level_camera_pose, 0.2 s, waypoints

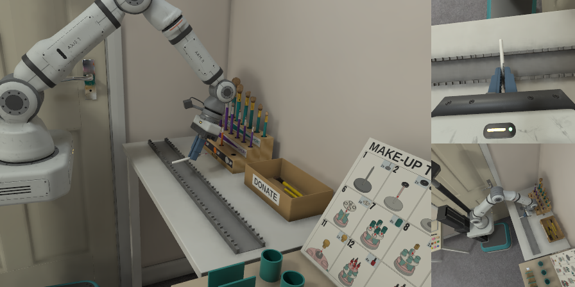R -51 444 1079, -37 91 -19, -42 2 91, 6. Camera 522, 2 35 94, 100 -4 0
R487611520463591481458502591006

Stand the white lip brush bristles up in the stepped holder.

R490606522478597487459503591000
